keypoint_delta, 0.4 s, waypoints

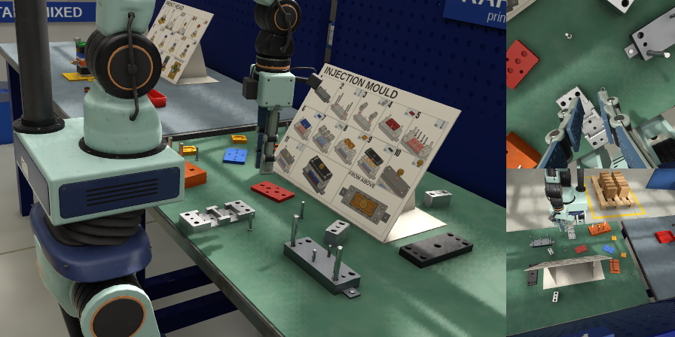R 53 407 1014, 0 100 -1, 27 -1 -96, 23. Base. Camera 548, 3 39 92, 100 -8 0

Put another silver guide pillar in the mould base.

R426501626500498504498500504 B500500500
